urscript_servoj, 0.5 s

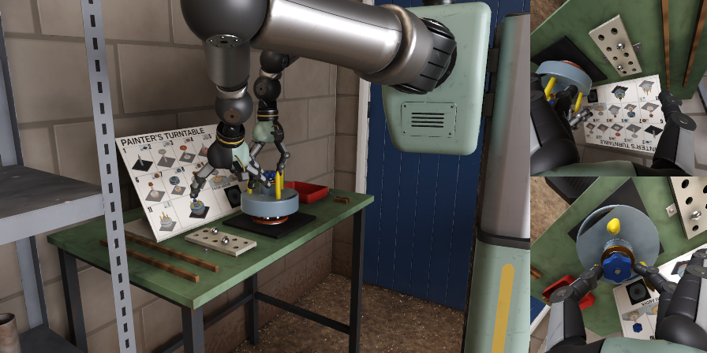R joints 115 19 -119 109 -63 16 129, 482 -75 157, 0 0 -100, 66 75 0, 44, tips 0 -32 145, 23 101 131, 0 30 147, -23 101 131. L joints 113 63 -121 133 -45 -11 23, 483 171 169, 36 -38 -85, 67 74 -4, 122, tips 0 71 145, 23 -102 129, 0 -69 147, -23 -102 129. Torso joints 759. Base. Camera -15 979 425, 42 -87 -24, -90 -43 -1
servoj([2.0021, 0.3275, -2.0831, 1.8996, -1.0998, 0.2718, 2.2544]) # right
rq_move(166) # right
set_thumb([0.000, -0.032, 0.145]) # right
set_index([0.023, 0.101, 0.131]) # right
set_middle([0.000, 0.030, 0.147]) # right
set_ring([-0.023, 0.101, 0.131]) # right
servoj([1.9642, 1.0955, -2.1172, 2.3176, -0.7864, -0.1917, 0.3959]) # left
rq_move(8) # left
set_thumb([0.000, 0.071, 0.145]) # left
set_index([0.023, -0.102, 0.129]) # left
set_middle([0.000, -0.069, 0.147]) # left
set_ring([-0.023, -0.102, 0.129]) # left
set_torso([0.759])
set_base([0.000, 0.000, 0.0000])

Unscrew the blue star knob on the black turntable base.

servoj([1.9982, 0.3282, -2.0856, 1.8994, -1.0967, 0.2650, 2.2500]) # right
rq_move(214) # right
set_thumb([0.000, -0.014, 0.141]) # right
set_index([0.023, 0.099, 0.131]) # right
set_middle([0.000, 0.005, 0.140]) # right
set_ring([-0.023, 0.099, 0.131]) # right
servoj([1.9639, 1.0950, -2.1172, 2.3168, -0.7860, -0.1915, 0.3955]) # left
set_base([0.000, 0.000, 0.0001])
